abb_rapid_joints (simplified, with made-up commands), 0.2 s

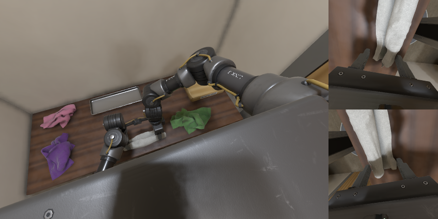R joints 63 6 -116 82 -59 -14 76, 371 -76 39, -15 0 -99, 99 -1 -15, 70. L joints 5 -2 -31 89 25 -102 96, 373 99 39, -15 0 -99, -99 1 15, 70. Torso joints 944. Base. Camera 110 -22 820, 43 -16 -89, -34 -94 0
T_ROB_R: MoveAbsJ [63.0,6.5,-116.3,82.0,-59.3,-14.2,76.4], v10, fine, tool0;
T_ROB_R: g_MoveTo 70.0;
T_ROB_L: MoveAbsJ [4.8,-2.2,-31.3,88.7,25.1,-102.4,95.7], v10, fine, tool0;
T_ROB_L: g_MoveTo 69.7;
Set_torso [943.9];
Set_base [0.0,0.0,0.0];

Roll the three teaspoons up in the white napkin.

T_ROB_R: MoveAbsJ [62.1,6.8,-117.6,85.2,-57.3,-22.8,78.5], v80, fine, tool0;
T_ROB_L: MoveAbsJ [2.5,-0.4,-33.8,91.4,25.9,-96.1,97.1], v60, fine, tool0;
